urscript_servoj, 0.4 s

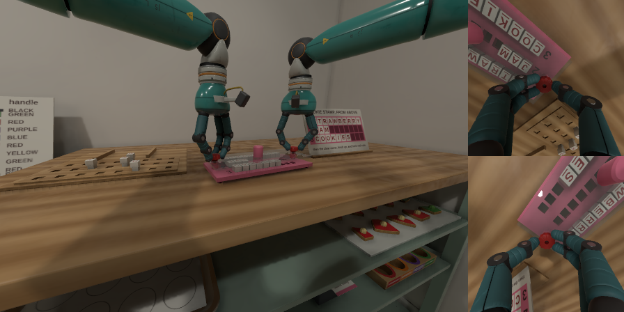R joints 109 71 -82 82 -81 85 162, 585 -301 56, 1 0 -100, 60 80 0, 18, tips 0 -19 145, 12 16 147, -12 17 147. L joints 120 25 -81 67 -82 88 -158, 544 -60 54, 0 2 -100, -70 71 1, 17, tips 0 17 146, 12 -18 146, -12 -17 147. Torso joints 399. Base. Head -14 14. Camera 188 -22 135, 94 -23 -24, -24 -97 0
servoj([1.9102, 1.2445, -1.4273, 1.4333, -1.4054, 1.4872, 2.8268]) # right
rq_move(218) # right
set_thumb([0.000, -0.019, 0.145]) # right
set_index([0.012, 0.016, 0.147]) # right
set_middle([-0.012, 0.017, 0.147]) # right
servoj([2.0992, 0.4371, -1.4139, 1.1701, -1.4346, 1.5360, -2.7535]) # left
rq_move(221) # left
set_thumb([0.000, 0.017, 0.146]) # left
set_index([0.012, -0.018, 0.146]) # left
set_middle([-0.012, -0.017, 0.147]) # left
set_torso([0.399])
set_base([0.000, 0.000, 0.0000])
set_head([-0.2402, 0.2451])

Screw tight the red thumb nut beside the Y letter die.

servoj([1.9078, 1.2455, -1.4163, 1.4322, -1.4065, 1.4968, 2.7040]) # right
rq_move(198) # right
set_thumb([0.000, -0.024, 0.145]) # right
set_index([0.012, 0.021, 0.147]) # right
set_middle([-0.012, 0.023, 0.147]) # right
servoj([2.1051, 0.4369, -1.4164, 1.1729, -1.4295, 1.5354, -2.6207]) # left
rq_move(202) # left
set_thumb([0.000, 0.022, 0.146]) # left
set_index([0.012, -0.023, 0.147]) # left
set_middle([-0.012, -0.022, 0.147]) # left
set_base([0.000, 0.000, 0.0004])
set_head([-0.2420, 0.2451])
